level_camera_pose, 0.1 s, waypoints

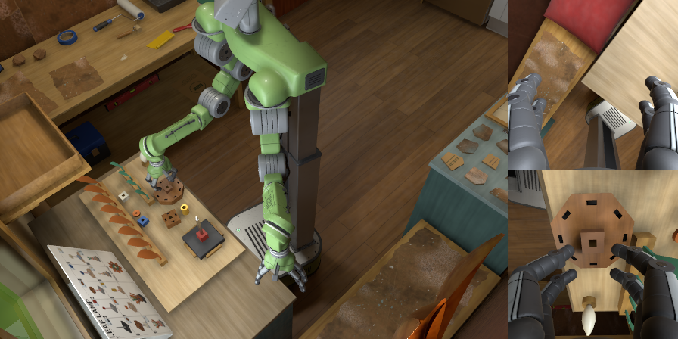R -464 1454 1055, -8 99 9, -75 0 -66, 46, tips 18 -31 146, 18 31 147, -18 31 147, -18 -31 147. L 2 1351 570, 1 98 -20, -98 5 21, 126, tips 18 74 147, 18 -74 147, -18 -74 147, -18 74 147. Base. Camera 1540, -5 80 60, 100 6 0
R384863514492599509425500434046t500500500i500500500m500500500r500500500 L501838393501598480402505521126t500500500i500500500m500500500r500500500 B500500500

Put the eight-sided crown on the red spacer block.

R384864514492599509425500434046m500499500r500501500 L501838392
